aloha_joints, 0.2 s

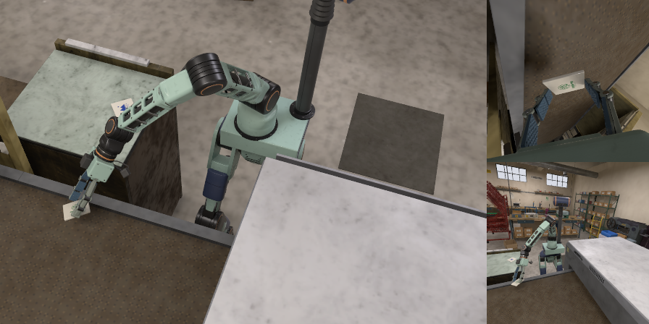R joints 18 39 -39 112 111 33 -79, 501 -434 94, 61 -34 -72, 75 55 37, 79. Torso joints 371. Camera 1256 268 1589, -58 -14 -80, -30 95 5
[0.306, 0.679, -0.678, 1.952, 1.933, 0.573, -1.384, 0.57, 0.371]

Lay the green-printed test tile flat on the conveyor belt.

[0.136, 0.763, -0.719, 1.953, 2.154, 0.516, -1.683, 0.50, 0.371]
